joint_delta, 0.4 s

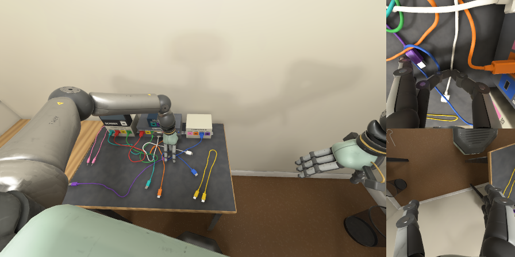R joints 144 57 -140 126 -74 21 59, 424 -331 275, 0 0 -100, 0 100 0, 126, tips 0 -75 145, 23 74 147, 0 74 147, -23 74 147. L joints 81 39 -107 85 -64 -3 -42, 553 240 17, 1 -6 -100, 100 5 1, 0, tips 0 8 143, 23 -84 143, 0 -5 144, -23 -80 145. Torso joints 800. Base. Camera 131 19 703, 64 17 -75, 25 -97 0

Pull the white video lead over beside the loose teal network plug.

R500499500499500500500500i500500500m500500500r500500500 L504524493485505515442500t500494498i500496497m500508497r500501500 B500500500
